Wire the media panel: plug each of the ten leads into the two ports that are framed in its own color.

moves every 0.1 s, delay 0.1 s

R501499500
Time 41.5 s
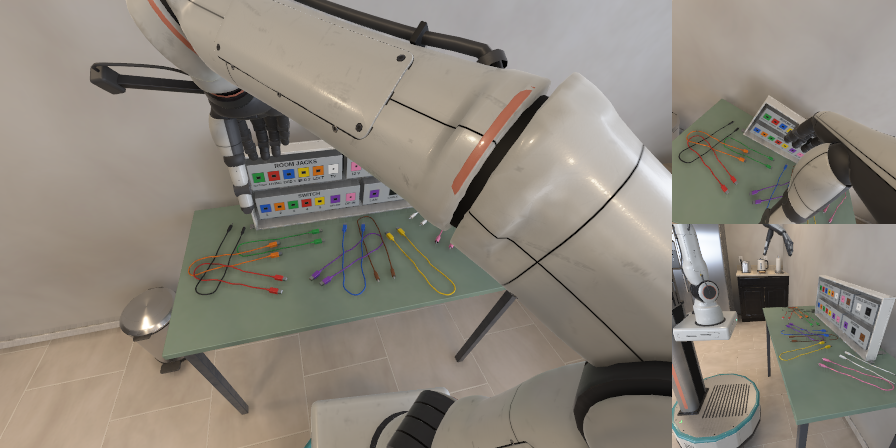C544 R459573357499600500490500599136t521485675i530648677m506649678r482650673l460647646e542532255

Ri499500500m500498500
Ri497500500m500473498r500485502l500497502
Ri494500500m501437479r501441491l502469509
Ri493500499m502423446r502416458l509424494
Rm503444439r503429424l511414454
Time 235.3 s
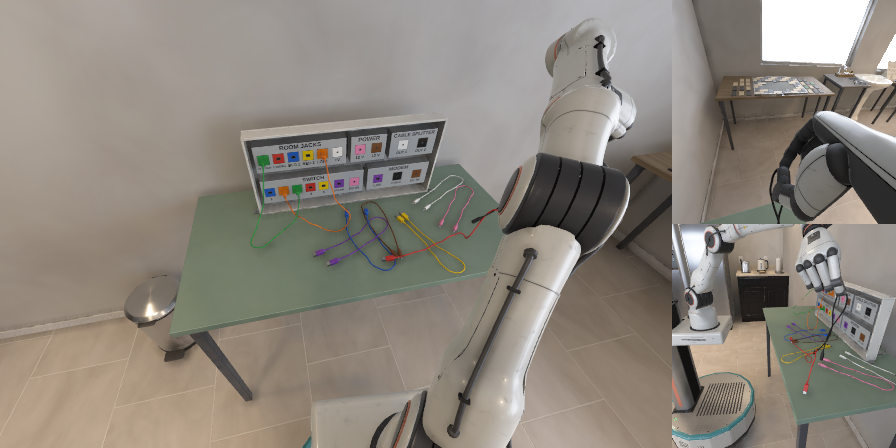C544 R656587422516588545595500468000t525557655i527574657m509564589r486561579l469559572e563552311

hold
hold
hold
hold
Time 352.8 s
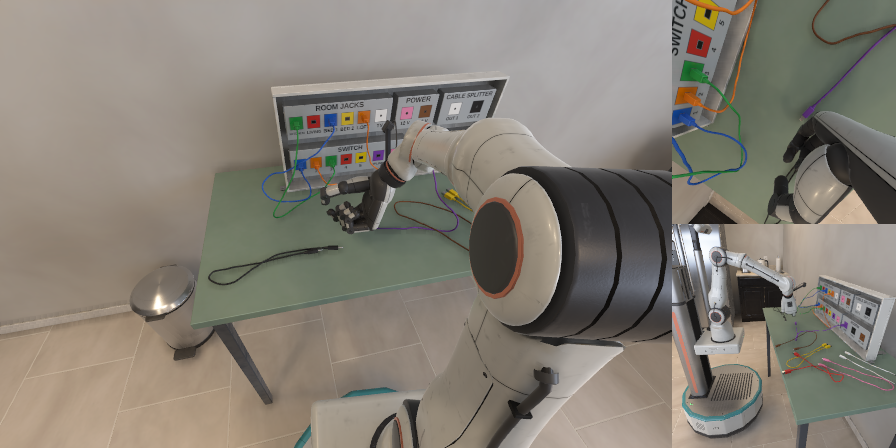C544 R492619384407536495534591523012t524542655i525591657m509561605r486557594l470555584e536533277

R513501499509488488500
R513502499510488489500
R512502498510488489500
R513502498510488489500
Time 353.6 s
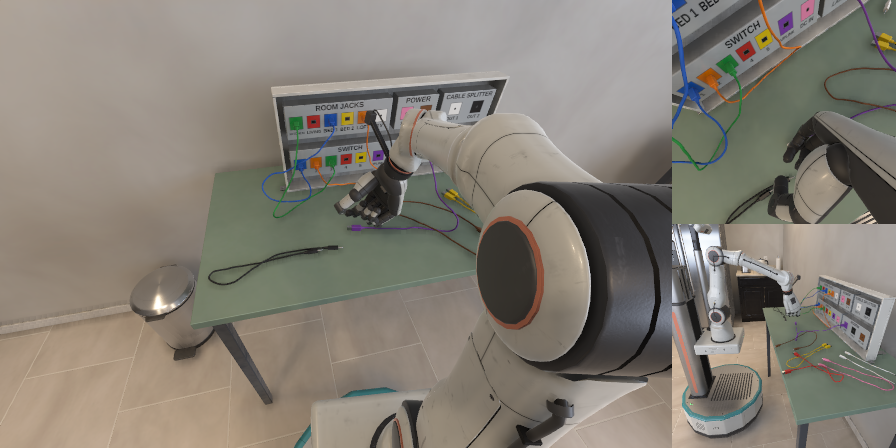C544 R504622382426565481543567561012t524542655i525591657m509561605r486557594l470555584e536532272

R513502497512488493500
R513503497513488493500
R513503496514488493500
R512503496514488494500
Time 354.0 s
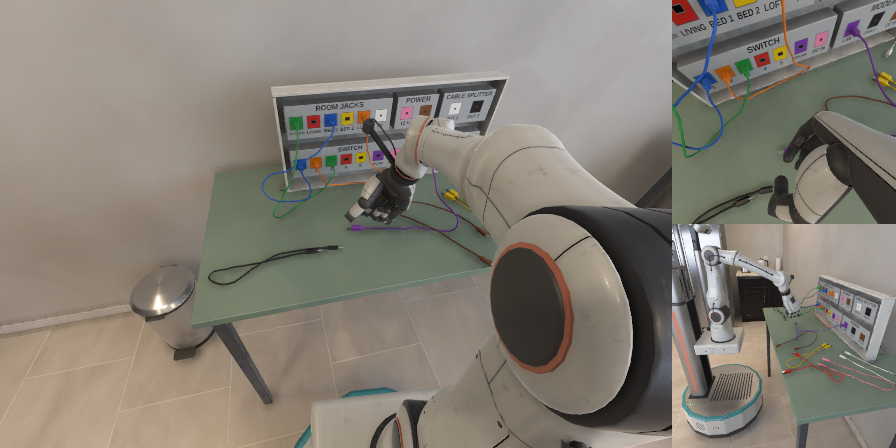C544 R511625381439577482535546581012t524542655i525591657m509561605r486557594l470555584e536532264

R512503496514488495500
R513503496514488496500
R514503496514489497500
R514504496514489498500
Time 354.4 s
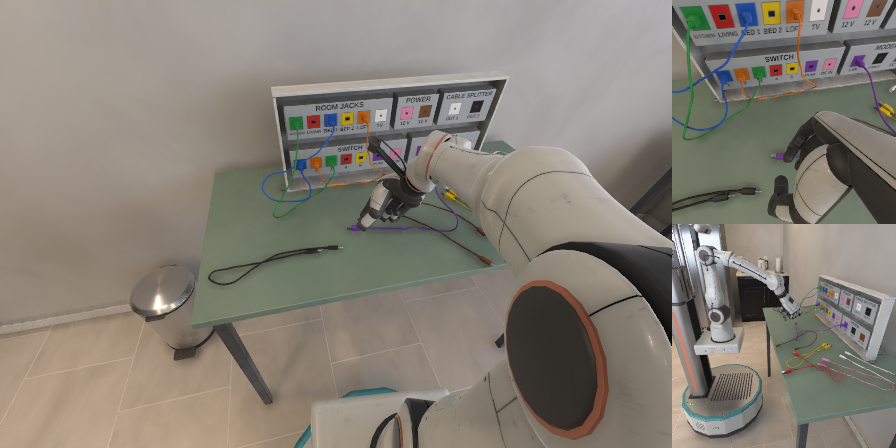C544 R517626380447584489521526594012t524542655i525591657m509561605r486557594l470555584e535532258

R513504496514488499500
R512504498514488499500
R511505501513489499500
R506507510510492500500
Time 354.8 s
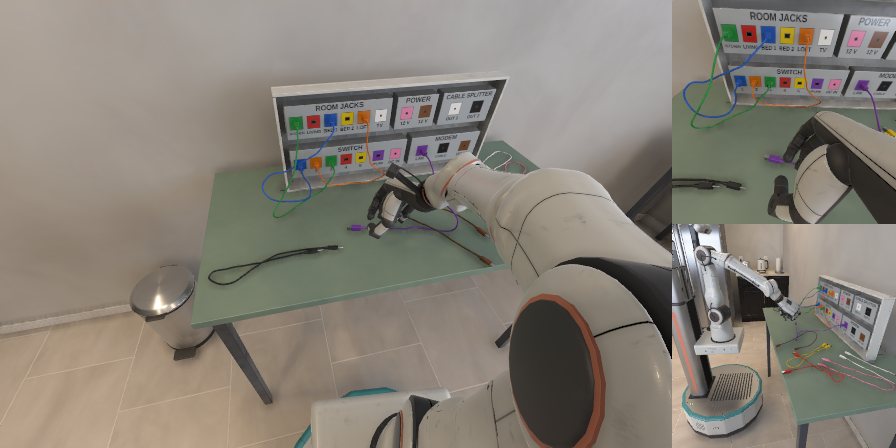C544 R522629380450587497503505600012t524542655i525591657m509561605r486557594l470555584e534532257

R501507519506495500500
R498507522
R496505520
R497502511
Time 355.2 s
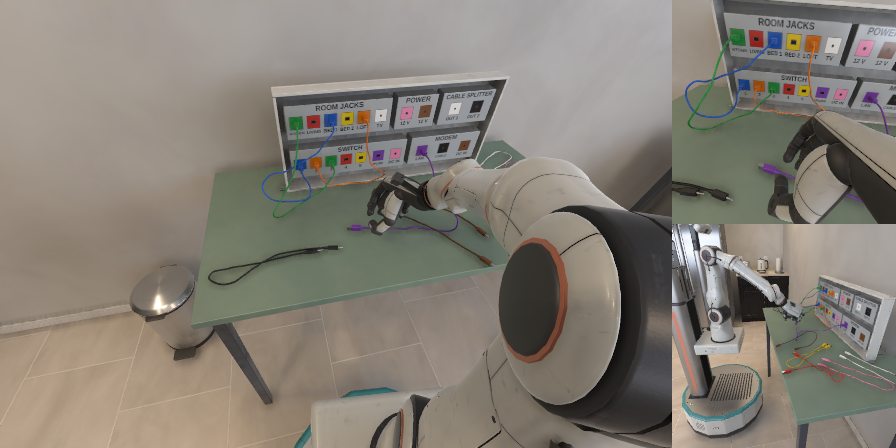C544 R521632389450587499499500600012t524542655i525591657m509561605r486557594l470555584e537532267

hold
hold
hold
R500500500
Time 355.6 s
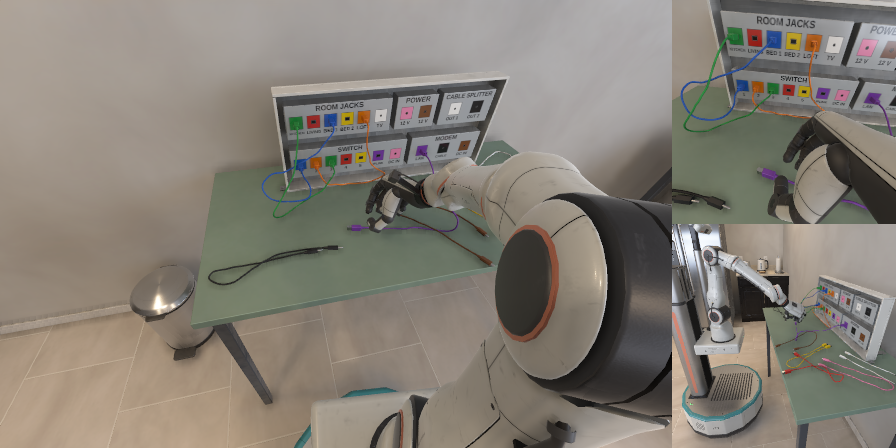C544 R521632390450587499499500600012t524542655i525591657m509561605r486557594l470555584e537532267

R496502502
R490506504
R485511505
R484516506501501501500
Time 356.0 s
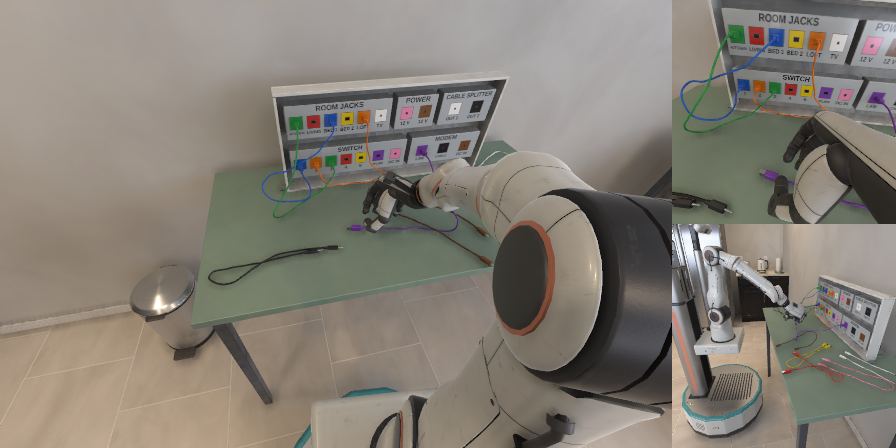C544 R517635392450587499499500600012t524542655i525591657m509561605r486557594l470555584e537532270

R488517505
R494517502
R498515500
R500515499
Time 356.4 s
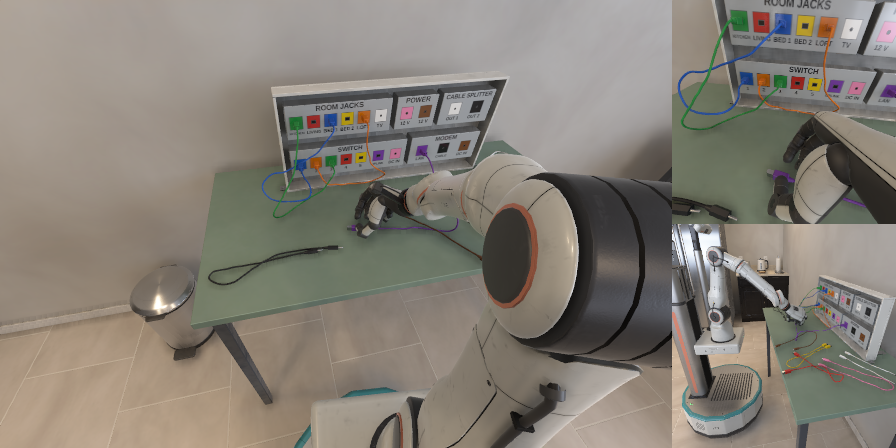C544 R514642393450586500500500600012t524542655i525591657m509561605r486557594l470555584e538533274

R500510499
hold
hold
hold
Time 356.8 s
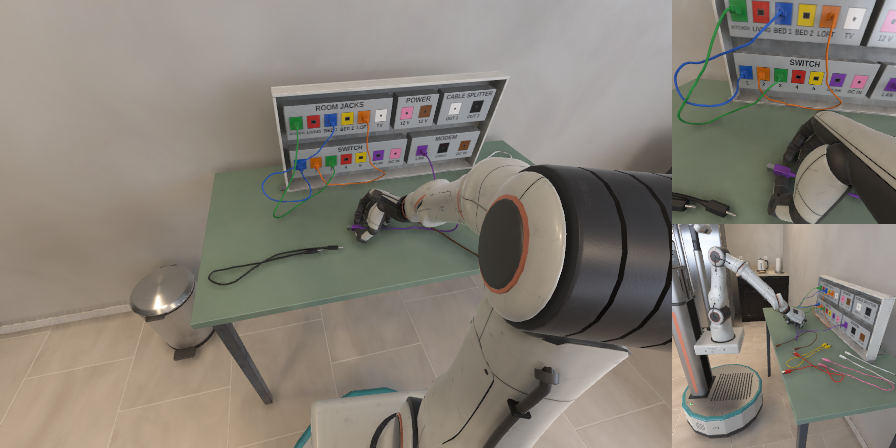C544 R514645393450586500500499600012t524542655i525591657m509561605r486557594l470555584e538533276

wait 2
R500500500
hold
R500499500
R500499500
hold
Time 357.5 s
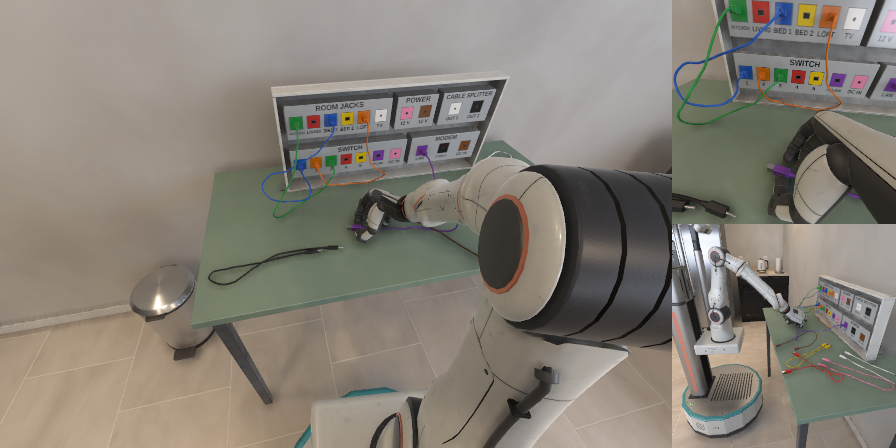C544 R514645393450586500500499600012t524542655i525591657m509561605r486557594l470555584e538533276

hold
Rt500504500i500495500
hold
Rt500504500i501495500
Rt500503500i501494500
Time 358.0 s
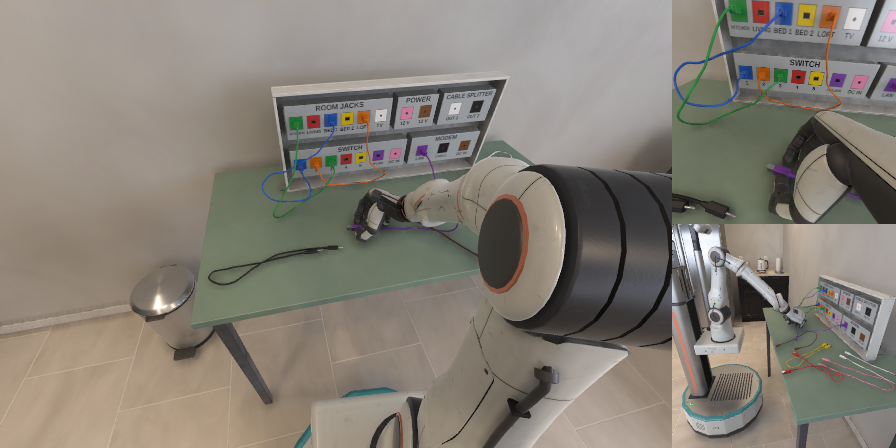C544 R514645393450586500500499600007t524546655i525587657m509561605r486557594l470555584e538533276

hold
Rt500503500i500494500
Rt500503500i500494500
Rt500504500i501494500
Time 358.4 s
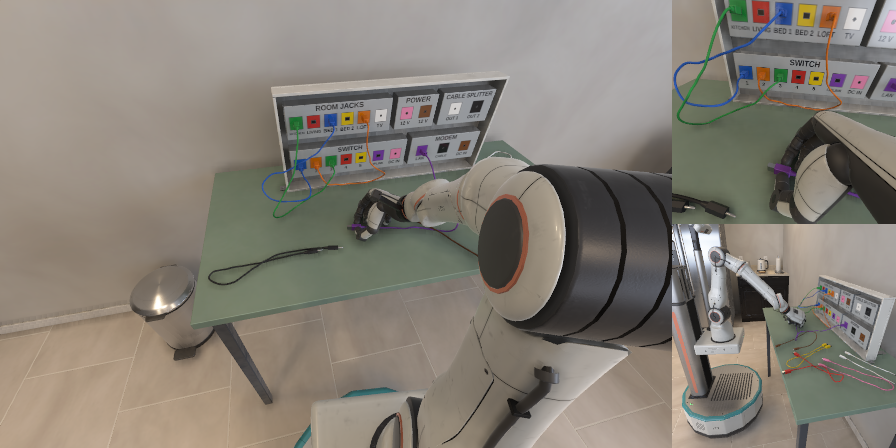C544 R514645393450586500500499600001t524549655i526581658m509561605r486557594l470555584e538533276

Rt500503498i501495497r500500499
Rt502514493i503486491m500501497r500500496l500501497
Rt503523486i504478484m500500495l501500496
Rt504526486i505476484r500500496l501501496
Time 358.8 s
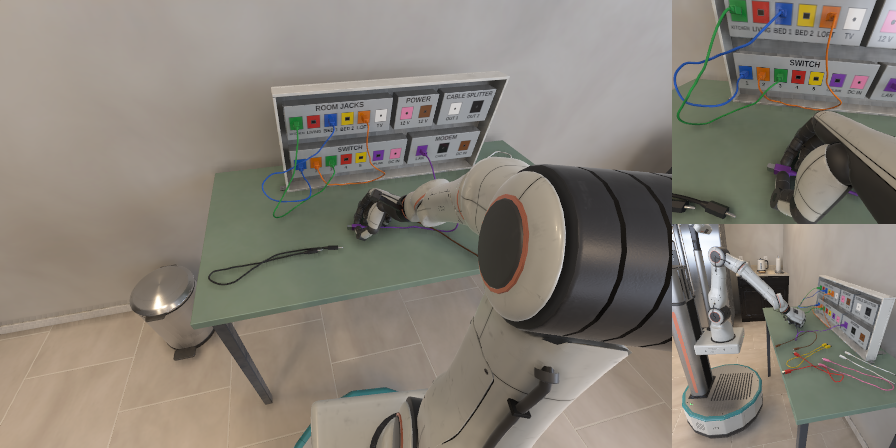C544 R514645393450586500500499600000t524550654i527579656m509562602r486557591l470556582e538533276

Rt504527486i505475484m500500495r500500496l501501496
Rm500500496r500500496
R500498500i505474483m500500496r500501496l501501497
R500495500t505527485m500500496r500501496l500501497
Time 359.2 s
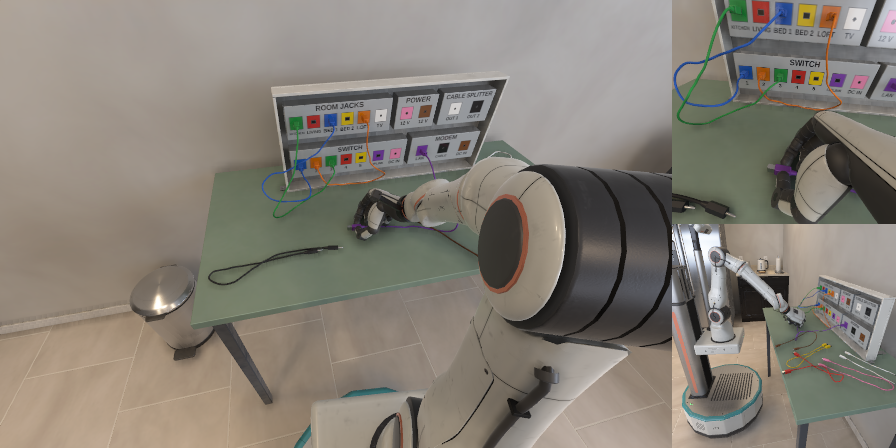C544 R514645393450586500500500600000t523550654i526579657m509562597r486557586l470557578e538533276

R500491499m500500496r500501496l500501497
R500488499m500500496r500501496l500501497
R500484499m500501496r499501496l500501497
R500480500
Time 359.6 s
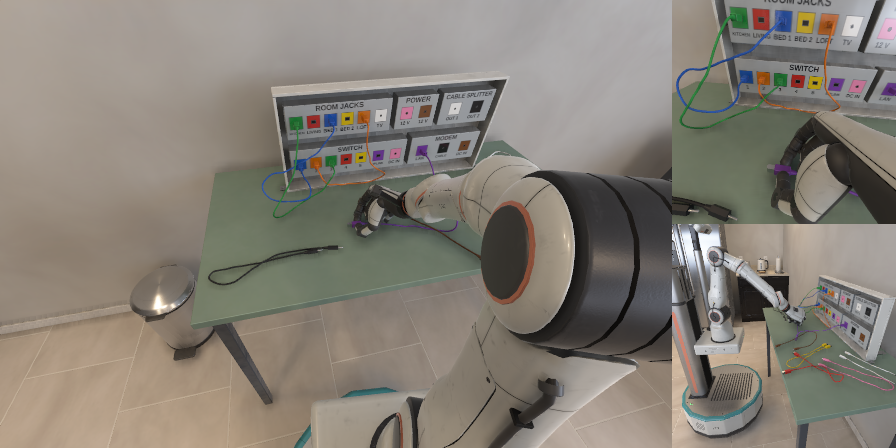C544 R513640393450586501500499600000t523551654i527579657m509562592r486559581l469559574e537533273

R500477500m500502498r499502498l500501499
R500477499
R501478499
R501482499
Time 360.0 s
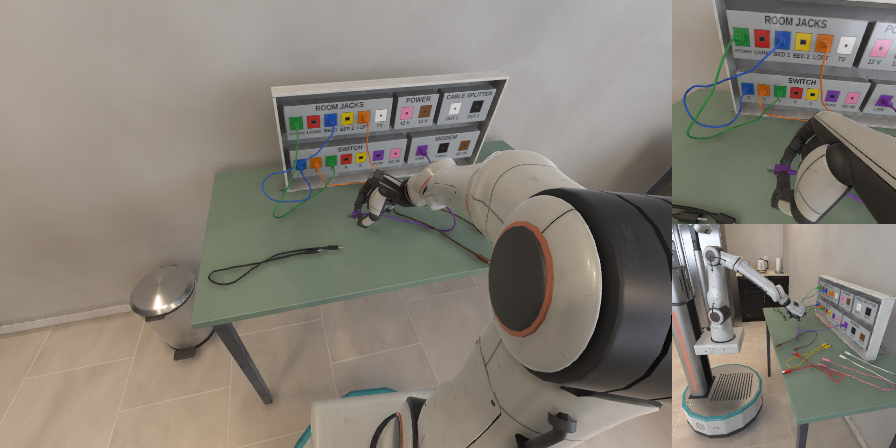C544 R514631393450586501500499600000t523551654i527579657m509564590r485560580l469560572e537532268

R500488500
hold
R500499500
hold
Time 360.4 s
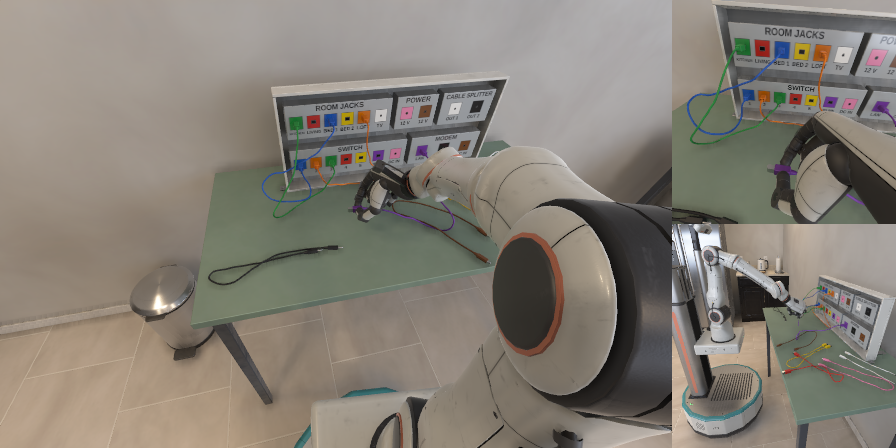C544 R513628393450586501500499600000t523551654i527579657m509564590r485560580l469560572e536532267

hold
R503496487
R506493475499500500500
R510491471496504500500
R511493474491507500500
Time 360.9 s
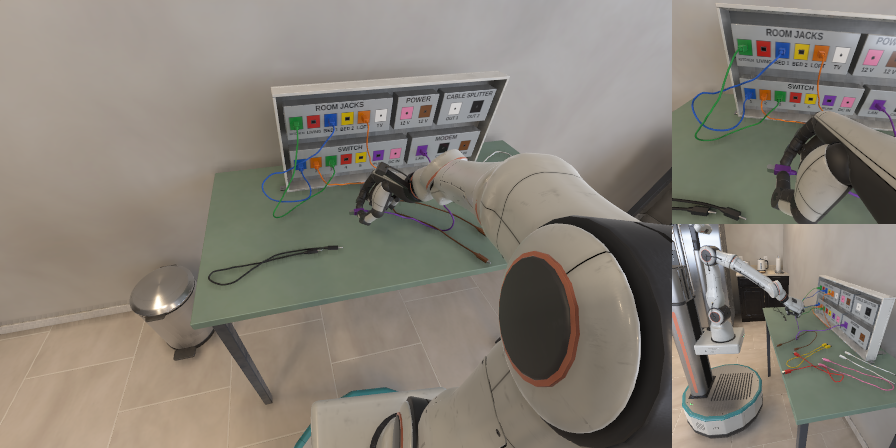C544 R515626387449586500501500600000t523551654i527579657m509564590r485560580l469560572e535532258

R510495482488508500500
R510496490487509501500
R510497495487510501500
R509497496487510501500
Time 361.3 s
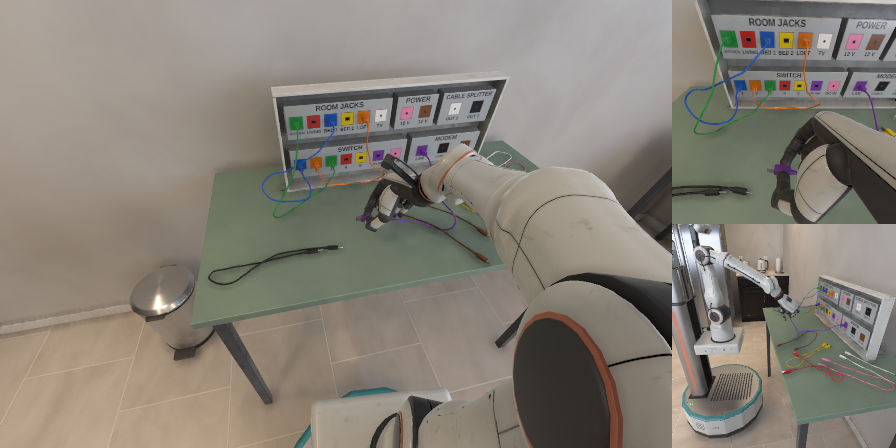C544 R520624380448585493515517598000t523551654i527579657m509564590r485560580l469560572e534532255

R509498497488510501500t506527485m500500499r500501499
R509498498488510502500
R509498499488510503500
R509498500488510503500
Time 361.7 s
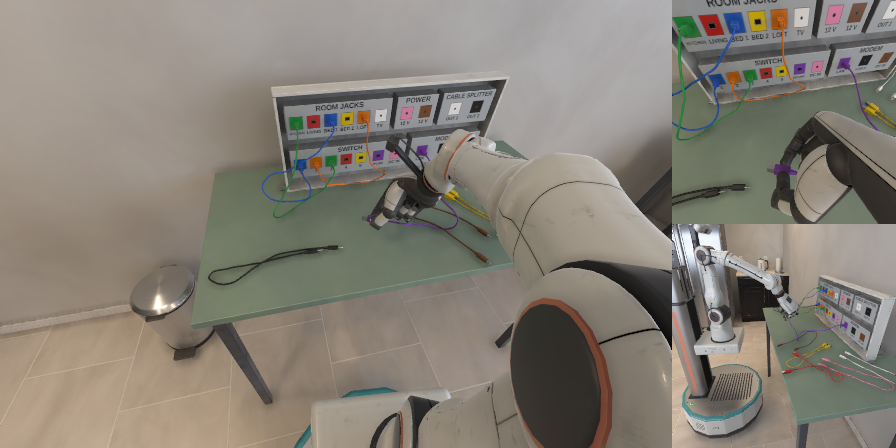C544 R523623378443581487528534590000t524550654i527579657m509564589r486561579l469560572e535532258

R509498501488510504500
R509498501488509504500
R508498502489509505500
R508498503489510505500
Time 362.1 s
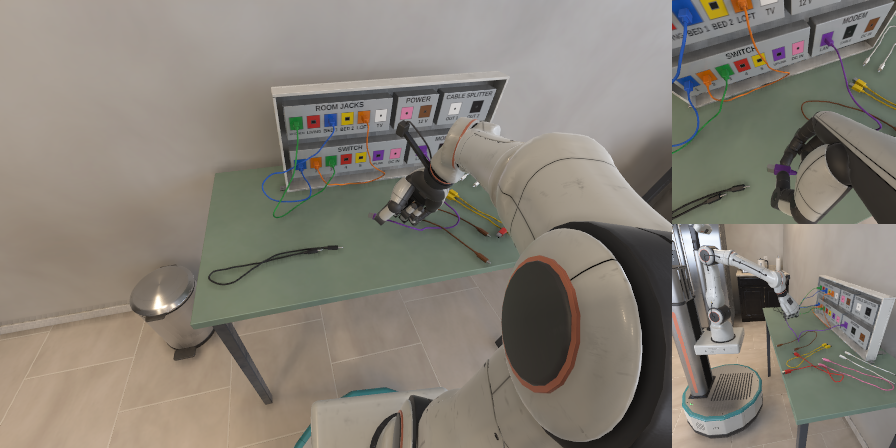C544 R526622378437576483538549579000t524550654i527579657m509564589r486561579l469560572e536532263

R509499504489510506500
R509499504490509506500
R508499505490509507500
R508499506490510507500
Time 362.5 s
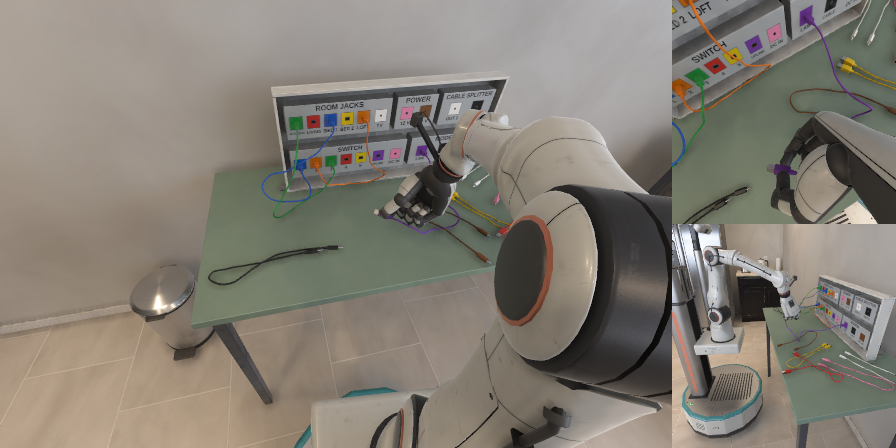C544 R530621380427566482544566561000t524550654i527579657m509564589r486561579l469560572e539532272

R508499507491510507500
R508499507491509508500
R508499508491509509500
R508499509492510509500
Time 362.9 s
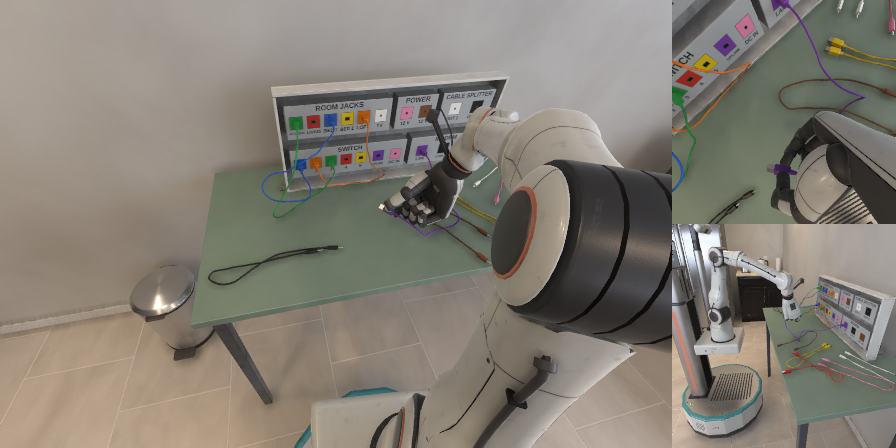C544 R532620383417554485543579544000t524550654i527579657m509564589r486561579l469560572e542534280

R508499509492510509500
R508499510492510509500
R508499511493510509500
R507499512494510510500
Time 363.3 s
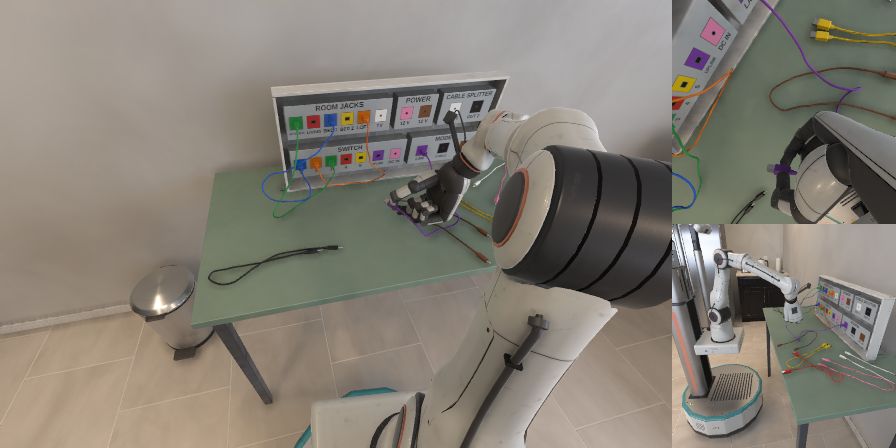C544 R536619388409541492537589527000t524550654i527579657m509564589r486561579l469560572e546536287

R507499512494510510500
R507499513494510511500
R506499514495510511500
R506500515495510511500t507527485
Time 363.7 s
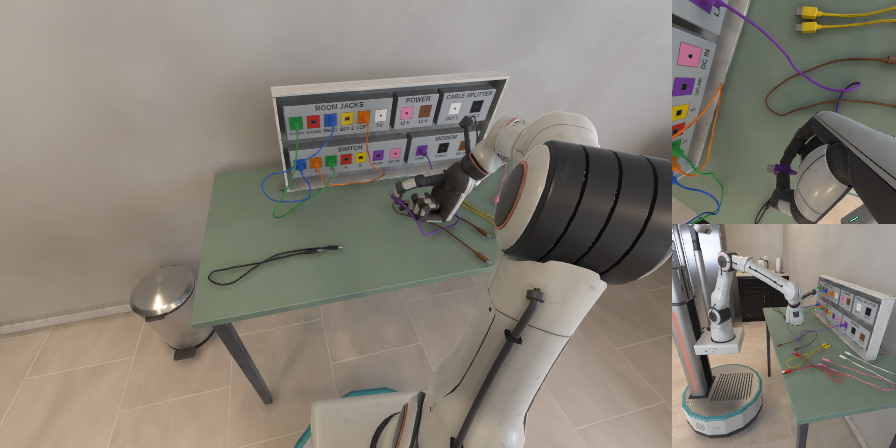C544 R538618395403526504526596513000t524550654i527579657m509564589r486561579l469560572e551539294

R506499516495510511500
R506500517496510511500
R505500520497510511500
R503500523497509511500
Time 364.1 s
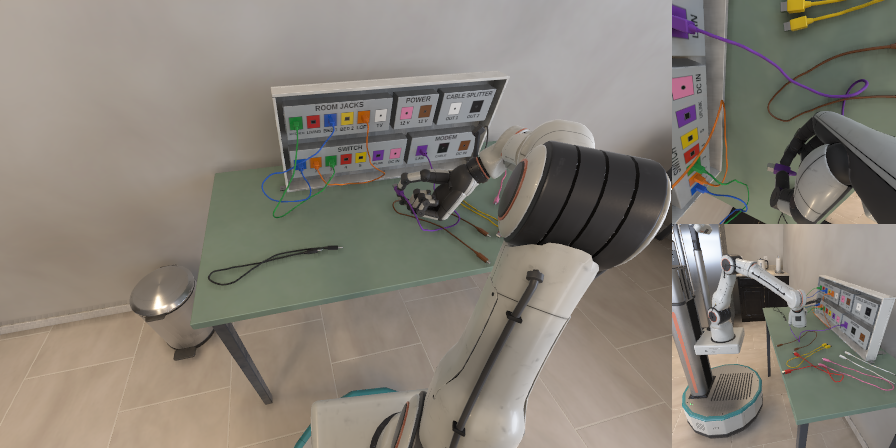C544 R540618403402510517511599503000t525550655i527578657m509564589r486561579l469560572e555543300

R499501532498507508500
R494503539499505504500
R491503542t503528484i505473482
R491503540500501501500
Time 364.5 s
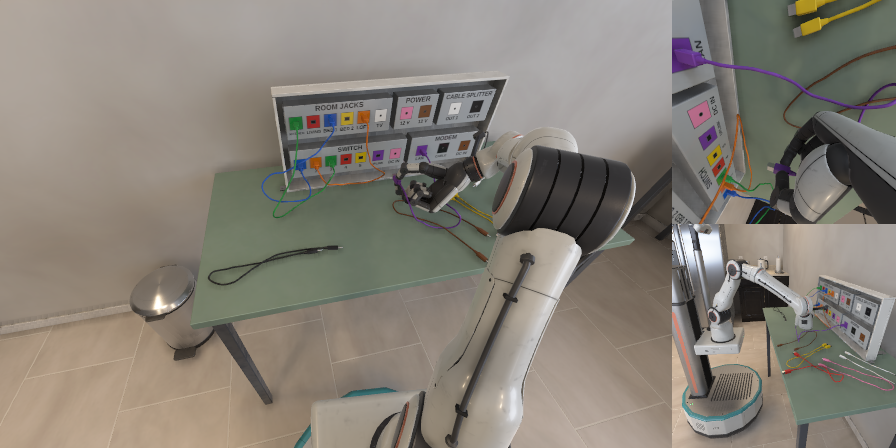C544 R539618419403501525501600500000t525550655i527578657m509564589r486561579l469560572e558551311

R492503535
R493502530
R494500524
R495501518
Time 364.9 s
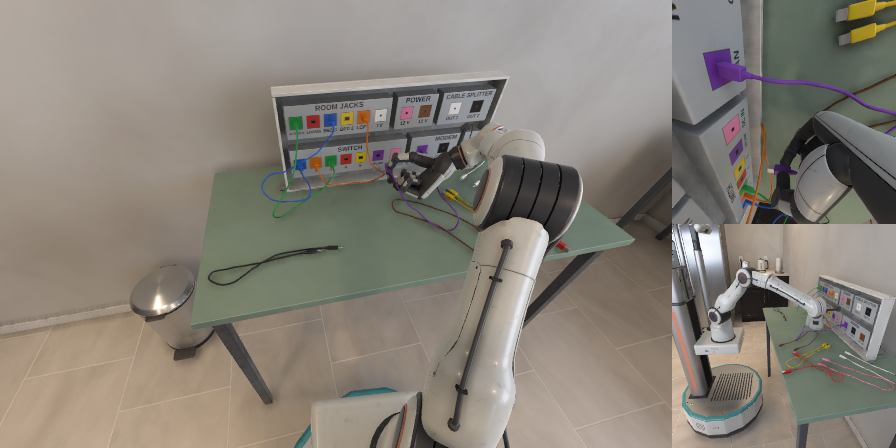C544 R536620434403500524500600499000t524550655i527578657m509564589r486561579l469560572e559560321

R497500509
R499499502
hold
hold
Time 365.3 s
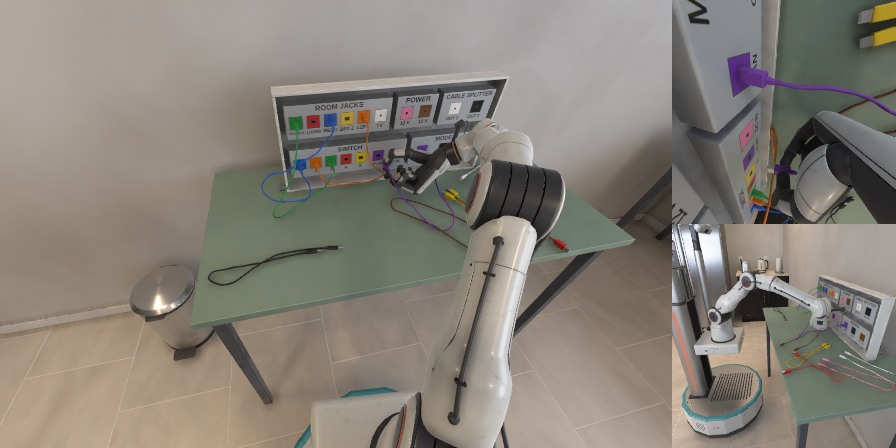C544 R535620437403500525500600500000t524550655i527578657m509564589r486561579l469560572e559561323

R498499504497501499500
R497499510493501498500
R496500512492501498500
R497501511493501498500
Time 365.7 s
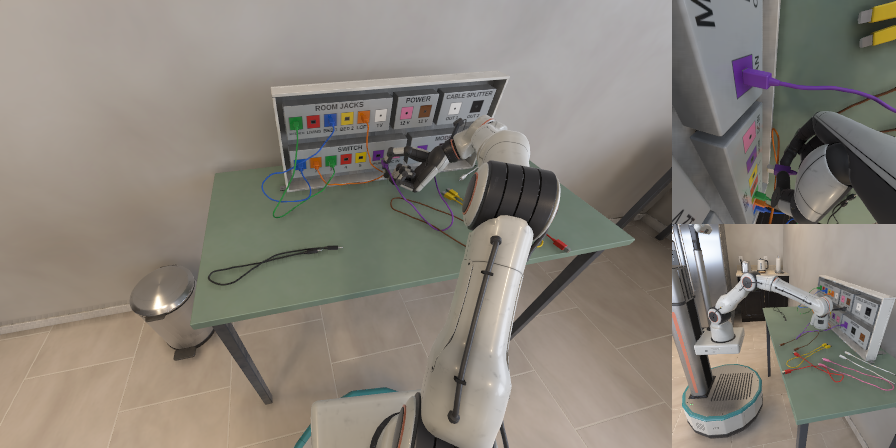C544 R534620440403504526502600493000t524550655i527578657m509564589r486561579l469560572e559565326

R497500510493501498500
R497499509494501499500
R497499507497500500500
R498499505
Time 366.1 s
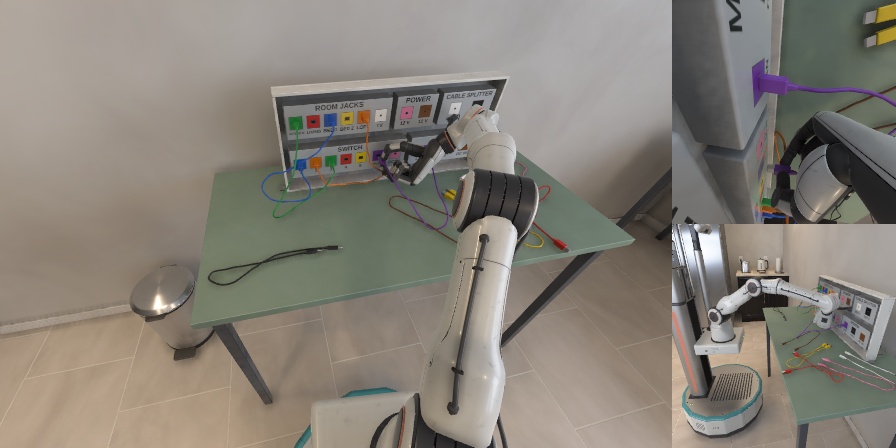C544 R533621445404509526505598483000t524550655i527578657m509564589r486561579l469560572e559572331

R499500504
R499499503
hold
hold
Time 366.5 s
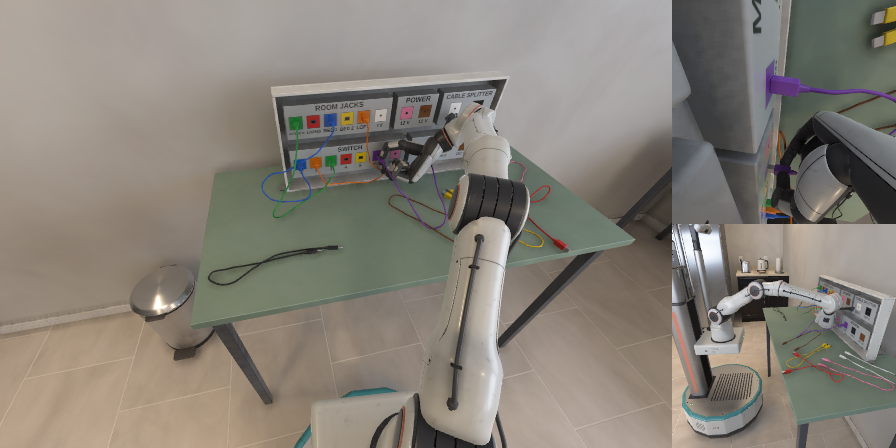C544 R533621447404509526504598483000t523550655i527578658m509564589r486561579l469560572e559573333

R500499500
hold
hold
R499499500
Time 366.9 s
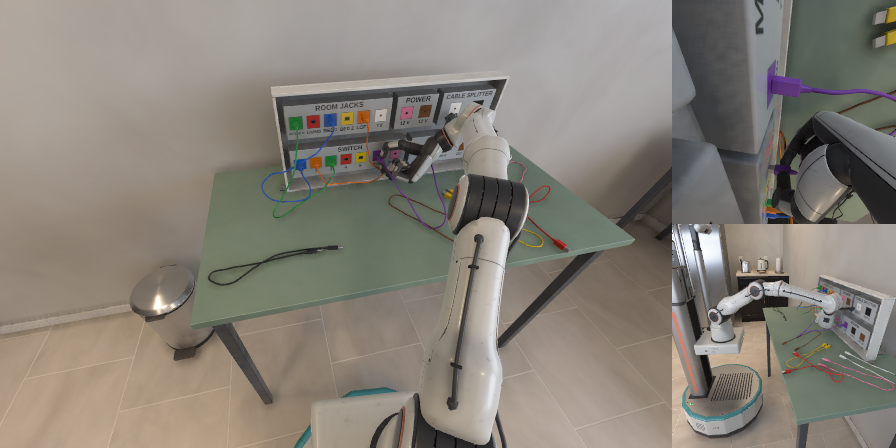C544 R533621447404509526504598483000t523551654i527578658m509564589r486561579l469560572e559574333

R499499502
R499499503
R499499503
R498499503
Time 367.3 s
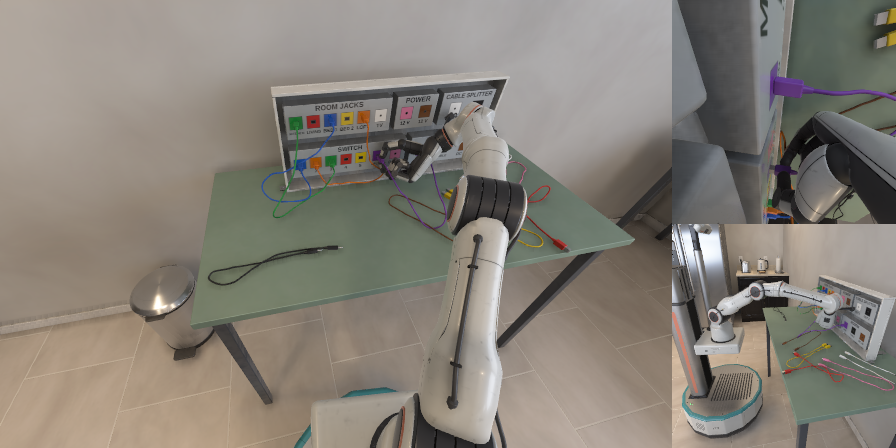C544 R533621448404509526504598483000t522551654i526578658m509564589r486561579l469560572e559575334

R498499503
hold
R498499501500500500500
hold
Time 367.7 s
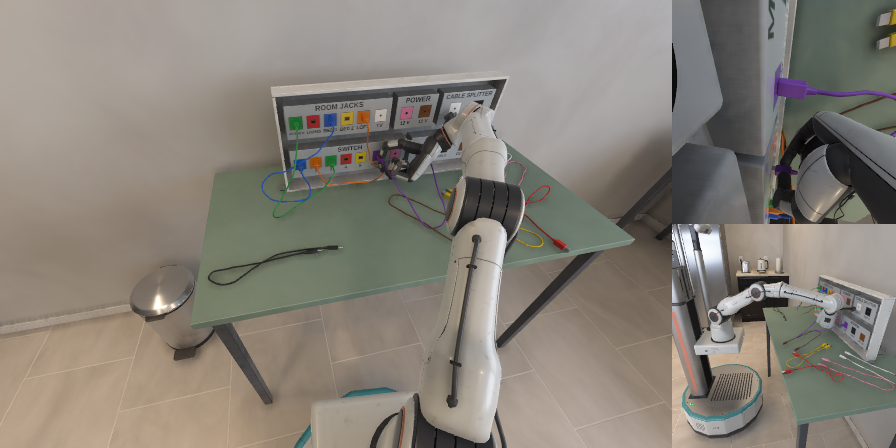C544 R533621449404509526504598483000t522551654i526578658m509564589r486561579l469560572e559576334

hold
R499499499t508533480i507468476
R500499498
Rt506526486i505476483m500499504r500499502l501499502
Rt504510495i501493493m500499508r500499506l501498504
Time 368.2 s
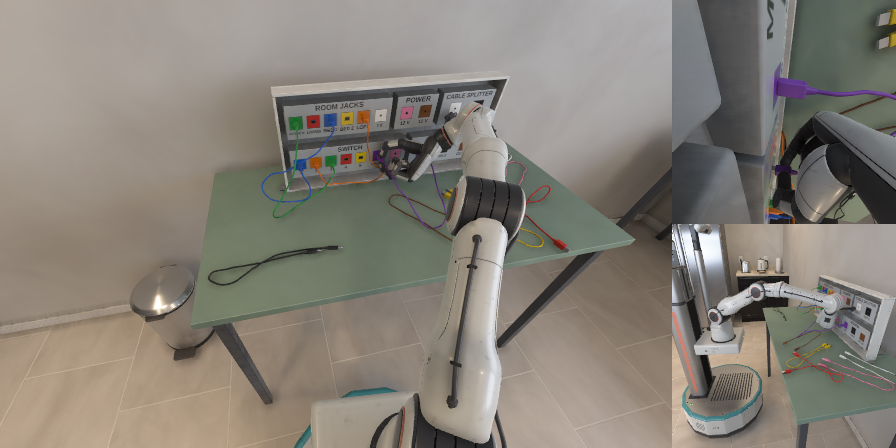C544 R533621448404509526504598483000t522551654i526578658m509564590r486561580l469559573e559575334

Rt503498500i499506499m500498514r500495510l501497510
Rt503496500i499508499r500497511l501497509
Ri499508500m500500507r500499507
Rt501496501i499505500m500500503r500500503
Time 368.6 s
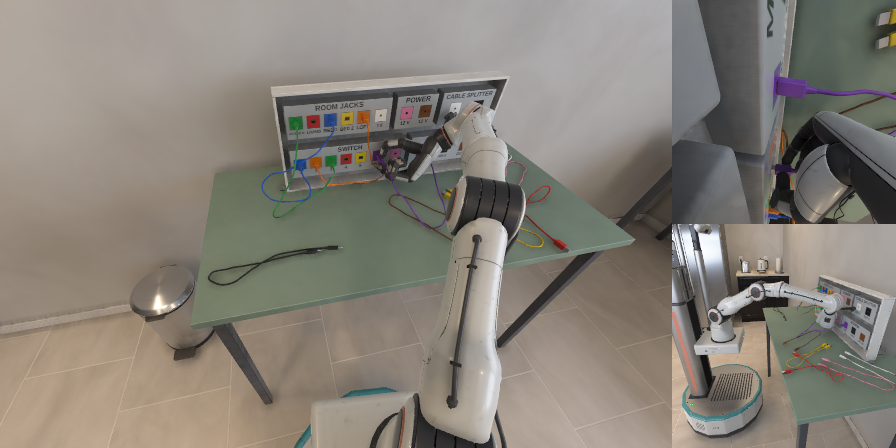C544 R533621448404509526504598483005t525548654i525586656m509561603r486557592l470556583e559575334

Rt500499500i500503500m500500502r500500502l500500502
R500499498501500500500
R499499494505500501500t500501500
R499499489510499502500l501500500
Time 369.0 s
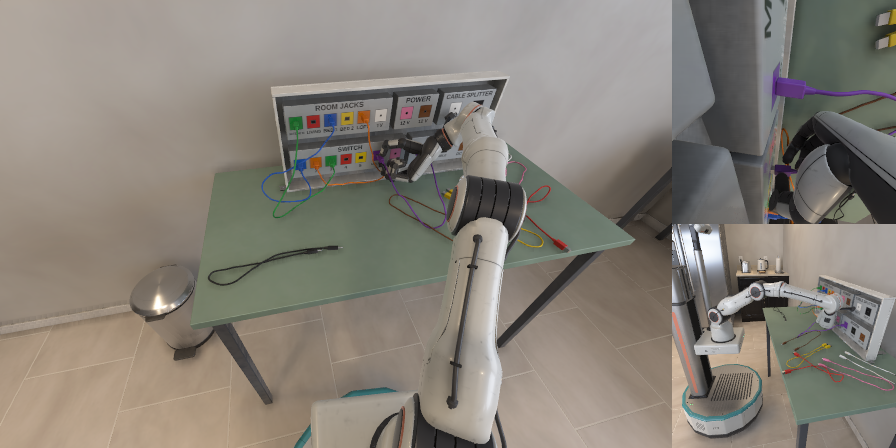C544 R533621447404507526504599486007t525547654i525588656m509561605r486557594l469555585e559573332

R499499487512500503500i500500501
R500499488510500502500i499499501
R500499492506500501500
hold
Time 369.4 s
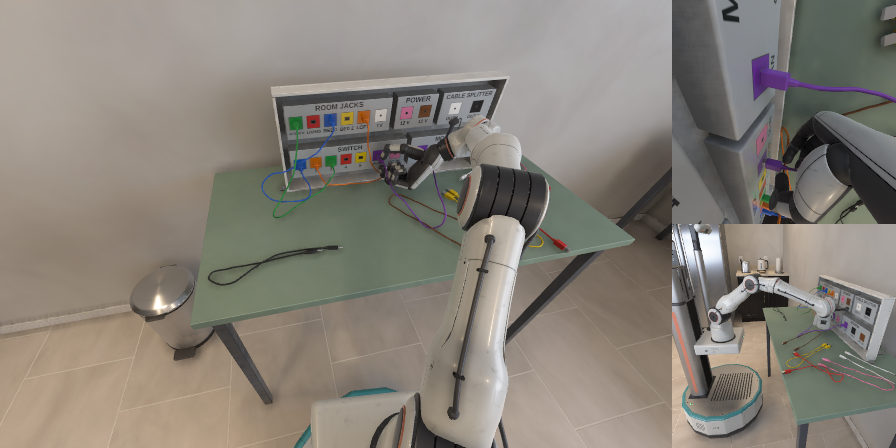C544 R532621443404500526500600500006t525547655i525588657m509561605r486557594l470555585e559565326

Ri500498500r500501500
Rt500502500i501496500
Rt500504500i501494500
Ri501494499
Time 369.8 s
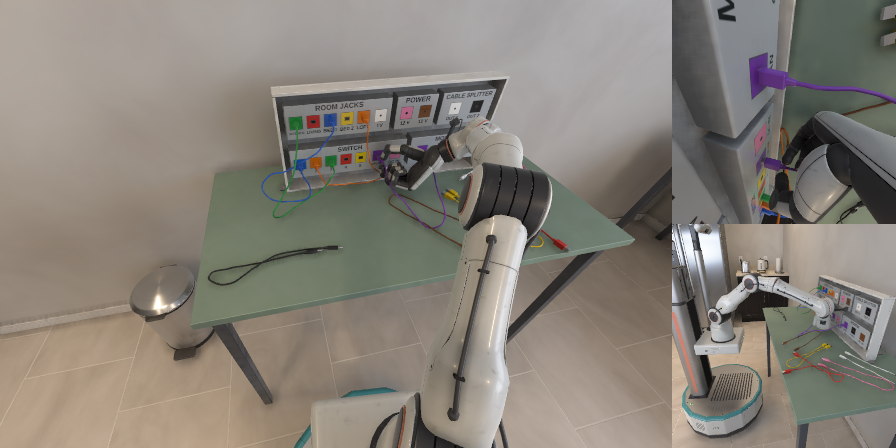C544 R533621443404500527500600500003t525549655i526584657m509561605r486557594l470555585e559564326

Rt499504500i500494499
Ri500494500
Rt500503500i500499500
Rt500504500i500501500
